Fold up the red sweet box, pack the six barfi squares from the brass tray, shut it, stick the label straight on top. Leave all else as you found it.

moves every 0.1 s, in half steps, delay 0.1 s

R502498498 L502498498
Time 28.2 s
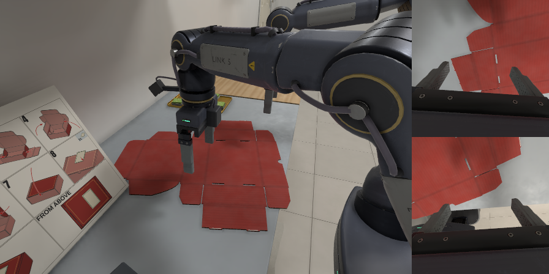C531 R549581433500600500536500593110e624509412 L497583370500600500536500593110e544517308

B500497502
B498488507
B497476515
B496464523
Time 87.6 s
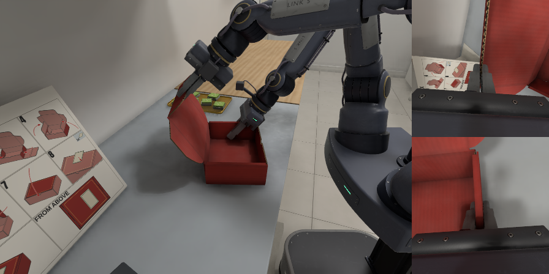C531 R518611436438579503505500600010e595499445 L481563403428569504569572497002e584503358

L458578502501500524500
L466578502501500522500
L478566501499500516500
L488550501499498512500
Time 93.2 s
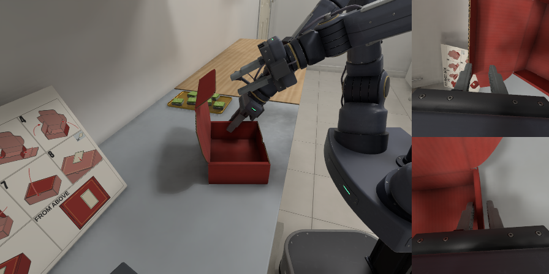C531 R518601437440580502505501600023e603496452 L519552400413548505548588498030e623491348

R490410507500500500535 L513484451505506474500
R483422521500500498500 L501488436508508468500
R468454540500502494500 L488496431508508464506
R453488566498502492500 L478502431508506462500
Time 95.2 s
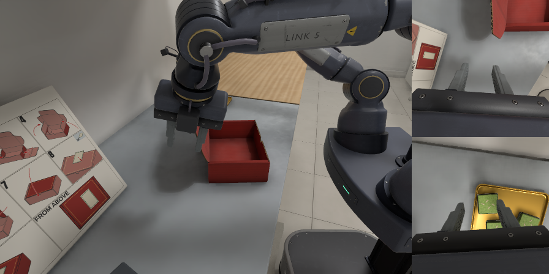C531 R467603506469595504514501599058e561539484 L490566355482594530598521495042e579507343

hold
hold
hold
hold
R512508505502502506500
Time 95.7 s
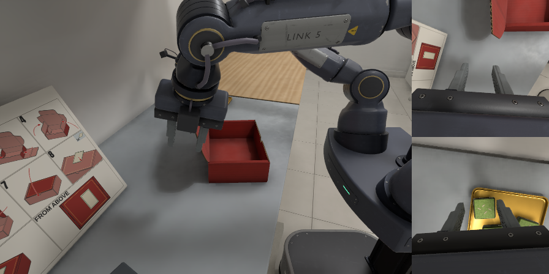C531 R466604507468595504514501599058e561540484 L490566355482594530598521495042e579507343

R524518509503504510500
R522526507504504508500
R510526501502502504500
R502520500
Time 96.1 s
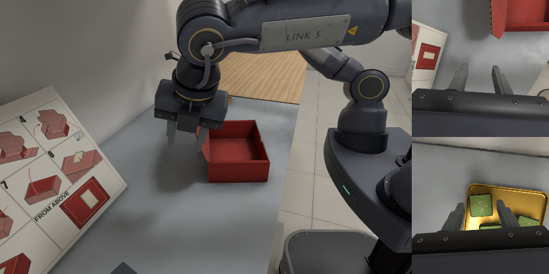C531 R469608508464593506517500599058e564534486 L490566355482594530598521495042e579507343

hold
hold
R504496498500500500497
hold
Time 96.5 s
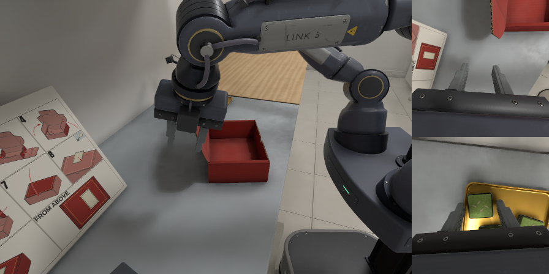C531 R469610508463593506517500599058e564535486 L490566355482594530598521495042e579507343

R502498498
hold
R502498500500500500497
R502498500
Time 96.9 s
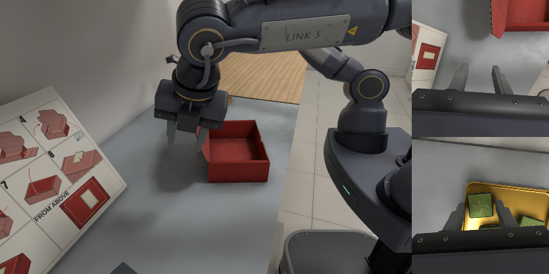C531 R469610508464593506517500599052e564535486 L490566355482594530598521495042e579507343

R502498500500500500497
hold
R502498498500500500497
hold
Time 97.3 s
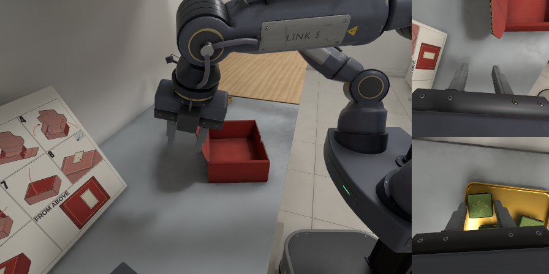C531 R469610508464593506517500599046e564535486 L490566355482594530598521495042e579507343

R502498498500500502497
hold
R502498500500500500497
hold
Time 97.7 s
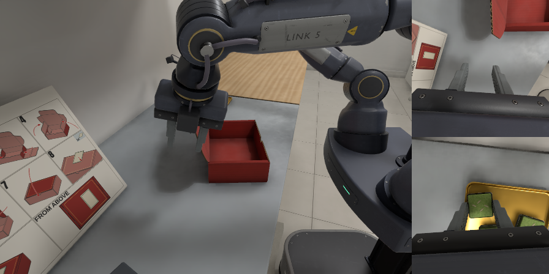C531 R469610508463593506517500599043e564535486 L490566355482594530598521495042e579507343

R502498500500500500497
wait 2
R502498498
hold
R504498498
hold
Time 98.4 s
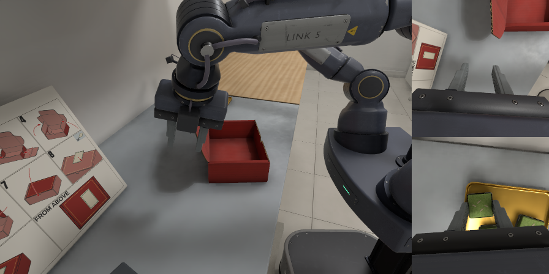C531 R469610508463593506517500599042e565535486 L490566355482594530598521495042e579507343

hold
hold
R504456496
R513420489500502500500
R536418468500512500500
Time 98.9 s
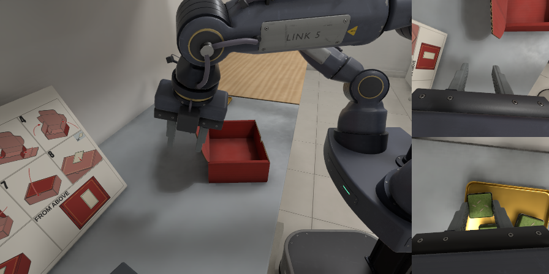C531 R469605508463593506517500599042e567531485 L490566355482594530598521495042e579507343

R561452447500524500500
R576474432500530500500
R582482426500532500500
R584486424500532500500
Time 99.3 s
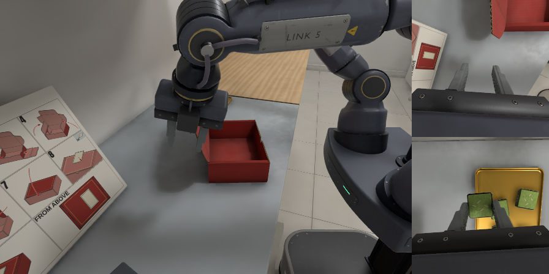C531 R482595497464593512533500594042e578514477 L490566355482594530598521495042e579507343

R586488424500534500500
R588486423500534498500
R586486426500532498500
R586486424500532498500
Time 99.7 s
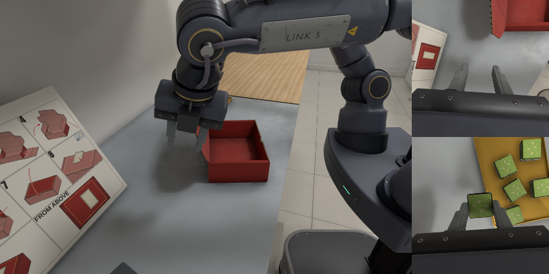C531 R499593481468593521554500584042e590503467 L490566355482594530598521495042e579507343

R584488424500534500500
R582488422500534500500
R576488422500534498500
R565490413500534498500e522490469
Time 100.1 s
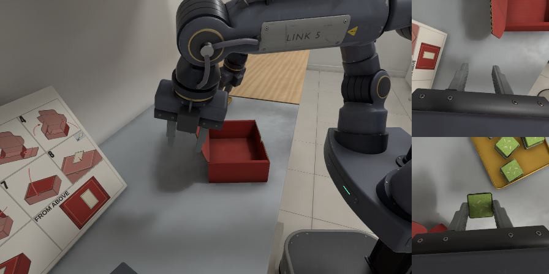C531 R516591466474593527572500569042e600497460 L490566355482594530598521495042e579507343

R549492406500534500500
R533494400500532500500
R520494395500532498500
R512496386500534498500
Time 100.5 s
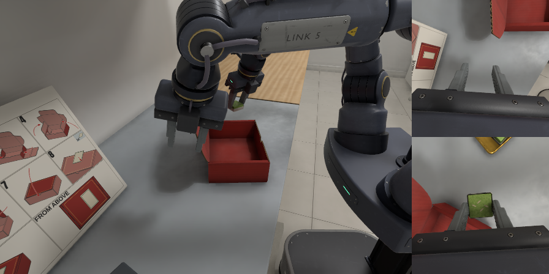C531 R525589446481592533587500550042e600497449 L490566355482594530598521495042e579507343

R508498388500532500500
R508498386498532500500
R508498386498532500500
R506498388500532500500
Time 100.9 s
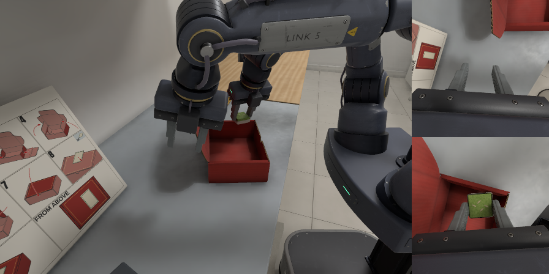C531 R527589423490593536596500528042e595501433 L490566355482594530598521495042e579507343

R506500386500534500500
R507508402500532500500
R506520418500528500500
R505538446500516502500
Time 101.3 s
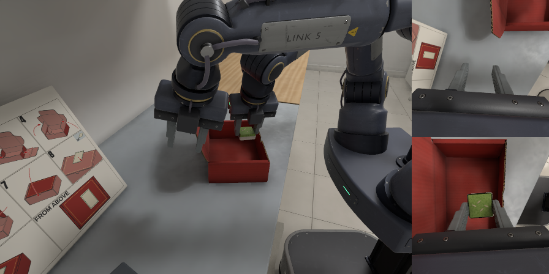C531 R528590401498592538600499505042e590510418 L490566355482594530598521495042e579507343

R502556468498506502500
R503566488
R502570498
R502562502
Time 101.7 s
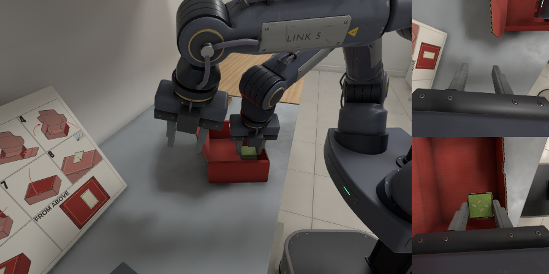C531 R528602394500593538600500500042e587515412 L490566355482594530598521495042e579507343

R502548502500500500509
R502526502
hold
hold
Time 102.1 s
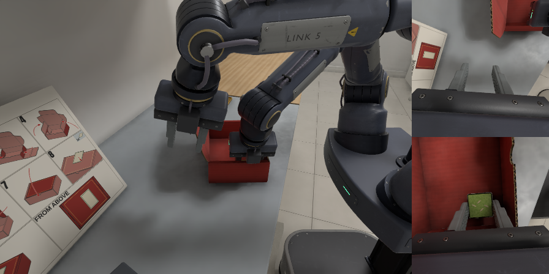C531 R528610394500592538600500500046e585517411 L490566355482594530598521495042e579507343

hold
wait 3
R502498504
R502498506
hold
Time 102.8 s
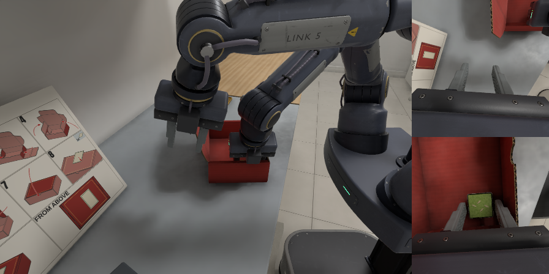C531 R528610395500593538600500500051e585517411 L490566355482594530598521495042e579507343

hold
hold
R502454502
R502414506500498500506
R499406526498492500500
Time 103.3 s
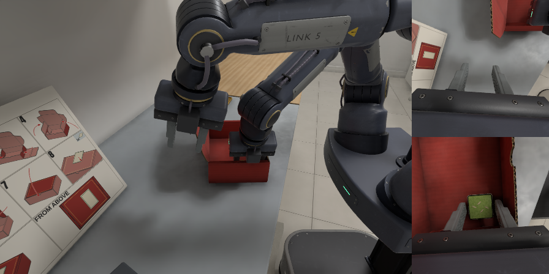C531 R528604395500593538600500500051e587514413 L490566355482594530598521495042e579507343

R495436550498482498500
R490464580496472496500
R487488599494464496500
R486500609494462496500
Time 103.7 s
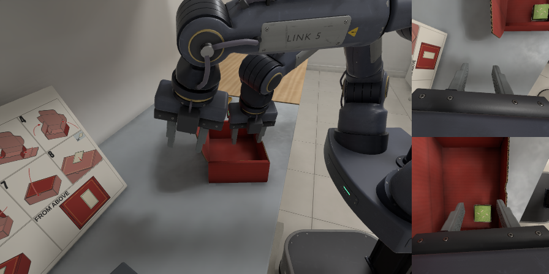C531 R526593407496593535599498515057e590506426 L490566355482594530598521495042e579507343

R486500613494460496500
R486500609496460496500
R486500609496460498500
R486502609494462496500
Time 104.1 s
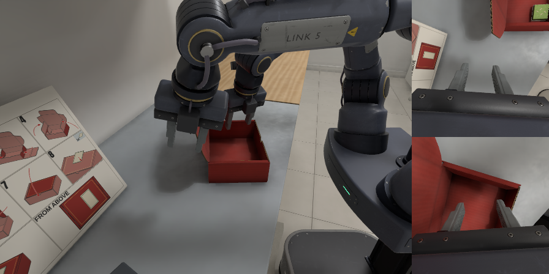C531 R523594429490595530590496543057e593501443 L490566355482594530598521495042e579507343

R486500611494462496500
R484500611494460496500
R484500611494460496500
R484502611494460496500
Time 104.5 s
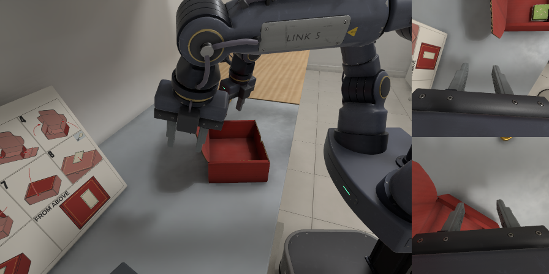C531 R519594452485597522574496567057e595499459 L490566355482594530598521495042e579507343

R486502607496460498500
R486502609496460498500
R486500607494460496500
R486502609494460496500
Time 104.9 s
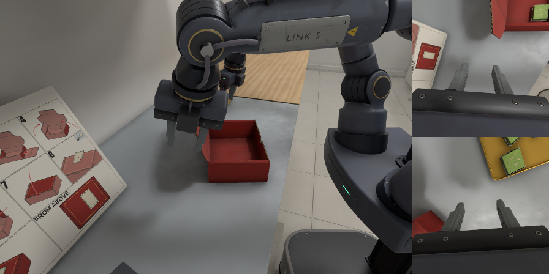C531 R516595475483598513553498585057e596501472 L490566355482594530598521495042e579507343

R487504603496462496500
R489518590496468498500
R492530568496474498500
R496526534
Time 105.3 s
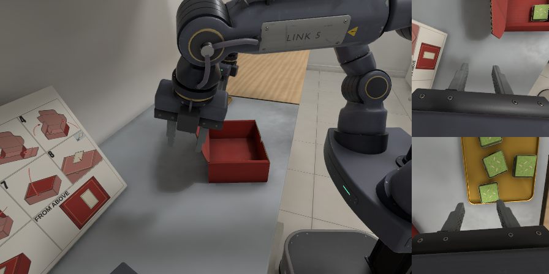C531 R513597495483598505530500595057e592506480 L490566355482594530598521495042e579507343

R499508512
hold
hold
hold
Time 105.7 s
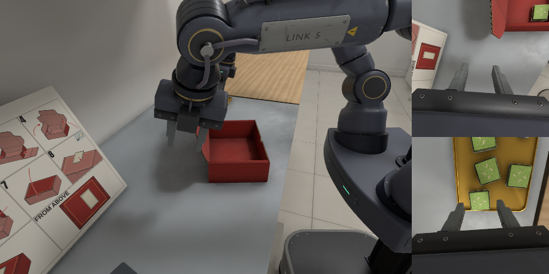C531 R513600498483599504527500596057e591507481 L490566355482594530598521495042e579507343

hold
R502500496
hold
hold
hold
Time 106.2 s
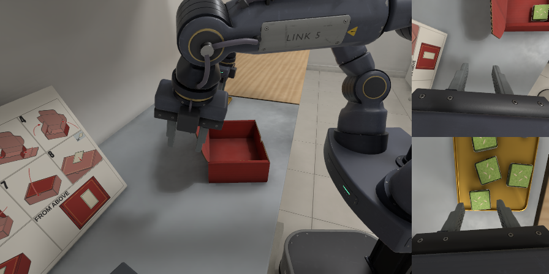C531 R513600497483599504527500596057e591506481 L490566355482594530598521495042e579507343

R502522498500496500500
R502546496
R502552498500496500500
R500542500
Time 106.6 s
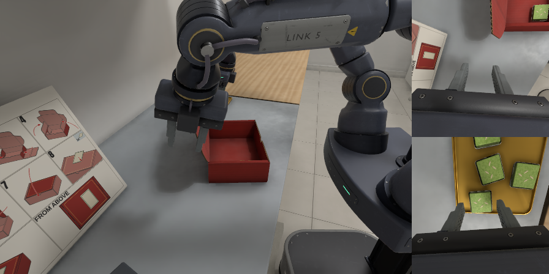C531 R513607497484599504525500597057e589508482 L490566355482594530598521495042e579507343

R502524500
hold
hold
R502496498502500500497
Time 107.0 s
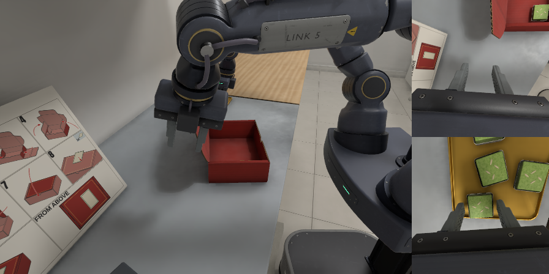C531 R513610497483599504524500597057e587509482 L490566355482594530598521495042e579507343

hold
hold
hold
R502498500500500500497
